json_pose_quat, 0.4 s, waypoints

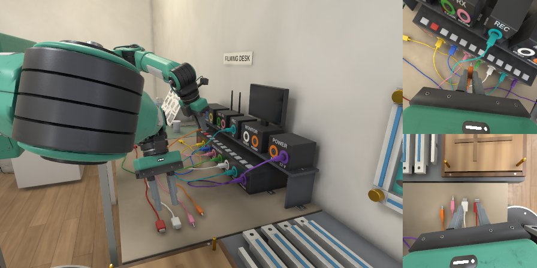R 460 -303 67, 8 -41 -91, -98 -18 -1, 32. L 665 -10 165, 40 14 -91, 32 -95 -1, 12. Camera 360 -805 400, 34 89 -29, 94 -35 1
{"right": {"position": [0.460, -0.303, 0.067], "rotation": [0.135, 0.750, -0.625, 0.168], "gripper": 0.032}, "left": {"position": [0.665, -0.010, 0.165], "rotation": [0.039, -0.964, -0.157, -0.213], "gripper": 0.012}}

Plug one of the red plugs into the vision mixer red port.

{"right": {"position": [0.441, -0.302, 0.035], "rotation": [0.154, 0.693, -0.686, 0.158]}, "left": {"position": [0.683, -0.110, 0.166], "rotation": [0.014, -0.974, -0.063, -0.217], "gripper": 0.000}}
